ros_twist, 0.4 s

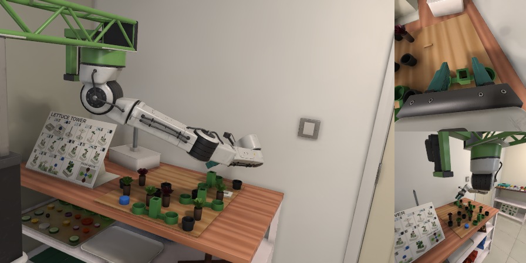R 841 -218 119, 12 78 -61, 99 -15 0, 50. Base. Camera -458 -707 570, 89 40 -21, 43 -90 10

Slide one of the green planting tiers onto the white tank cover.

twist: {linear: {x: 0.000, y: -0.001, z: -0.005}, angular: {x: 0.00, y: 0.00, z: 0.00}}
gripper: {position: 0.050}
cmd_vel: {linear: {x: 0.000, y: 0.000}, angular: {z: 0.000}}
